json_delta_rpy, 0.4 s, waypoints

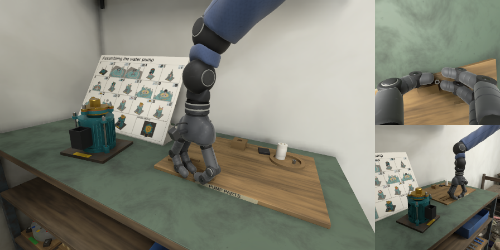R 579 -426 15, 0 0 -100, 57 82 0, 14, tips 0 -19 159, 15 17 160, -15 17 160. Base. Camera 141 -498 303, 93 20 -30, 22 -97 4

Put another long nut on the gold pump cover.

{"arm": {"position": {"x": 0.0, "y": 0.1, "z": 0.3}, "grip": 0.00, "thumb": {"thumb_x": 0.0, "thumb_y": 8.3, "thumb_z": 0.1}, "index": {"index_x": 0.0, "index_y": -8.3, "index_z": 0.1}, "middle": {"middle_x": 0.0, "middle_y": -8.2, "middle_z": 0.1}}, "base": {"forward": 0.1, "left": -0.1, "turn_left": 0.0}}
